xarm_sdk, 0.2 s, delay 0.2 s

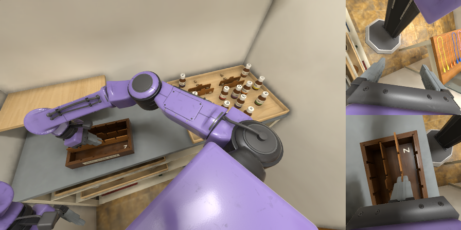R 507 16 84, -17 -29 -94, -87 48 1, 3. L 239 200 165, -50 1 -86, -54 77 32, 94. Base. Head -44 55. Camera 102 -49 640, 41 -40 -82, -69 -72 0
right.set_servo_cartesian([506.6, 15.8, 83.6, 179.7, -19.7, -118.9])
right.set_gripper_position(30)
left.set_servo_cartesian([239.3, 200.5, 165.2, 159.6, -22.8, -136.7])
left.set_gripper_position(850)
base.move(0.0, 0.0, 0.0)
head.move(-44.0, 55.2)

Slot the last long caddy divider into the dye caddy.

right.set_servo_cartesian([506.7, 16.2, 57.6, 180.0, -19.9, -119.0])
right.set_gripper_position(2)
left.set_servo_cartesian([239.2, 199.8, 165.4, 159.6, -22.7, -136.7])
